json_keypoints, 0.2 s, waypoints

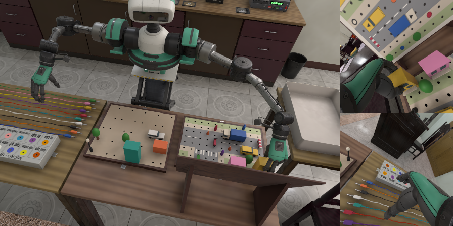R 459 -423 1024, 1 0 -100, 98 -17 1, 96, tips 15 -12 123, 21 106 124, 4 106 125, -13 107 122, -28 104 102. L 577 636 926, 1 0 -100, -100 0 -1, 39, tips 15 -19 124, 23 -73 125, 7 -73 125, -10 -43 56, -22 -42 51. Base. Camera 1167 257 1790, -68 -8 -73, -18 98 5
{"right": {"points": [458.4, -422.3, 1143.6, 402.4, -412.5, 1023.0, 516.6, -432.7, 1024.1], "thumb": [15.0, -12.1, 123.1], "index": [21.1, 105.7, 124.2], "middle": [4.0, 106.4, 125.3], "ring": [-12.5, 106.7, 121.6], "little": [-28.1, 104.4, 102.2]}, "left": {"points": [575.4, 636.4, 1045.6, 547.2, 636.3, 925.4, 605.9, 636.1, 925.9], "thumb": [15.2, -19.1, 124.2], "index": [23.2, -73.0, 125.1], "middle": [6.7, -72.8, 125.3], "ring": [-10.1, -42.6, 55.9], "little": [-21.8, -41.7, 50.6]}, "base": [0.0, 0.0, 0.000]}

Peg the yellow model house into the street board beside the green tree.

{"right": {"points": [458.3, -421.6, 1143.5, 402.6, -411.8, 1022.8, 516.8, -432.0, 1024.2], "thumb": [14.9, -12.0, 123.1], "index": [21.1, 105.6, 124.3], "ring": [-12.6, 106.7, 121.6], "little": [-28.2, 104.3, 102.2]}, "left": {"points": [578.2, 636.5, 1045.4, 545.6, 636.2, 925.4, 611.1, 636.6, 925.5], "thumb": [15.0, -15.3, 124.3], "index": [23.1, -76.1, 125.1], "middle": [6.7, -76.0, 125.3], "ring": [-10.3, -42.0, 56.3], "little": [-21.2, -41.3, 50.8]}, "base": [0.1, 0.1, 0.000]}
